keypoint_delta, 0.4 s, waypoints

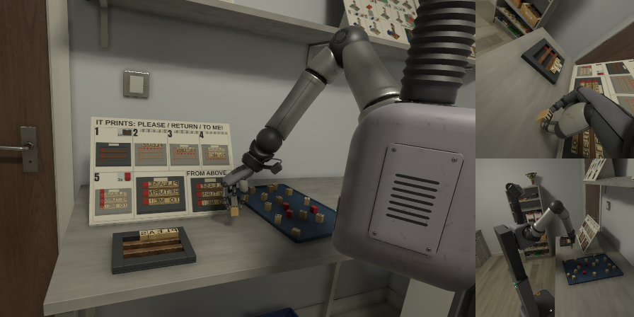R 20 306 724, 9 100 1, -98 9 -16, 8, tips 12 24 104, 13 52 106, 6 38 52, -8 36 47. Base. Camera 379, 2 23 97, 99 -10 0

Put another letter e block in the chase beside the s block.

R412500459497499474515499497t501512497i502488497m500500500r500500500 B500500500
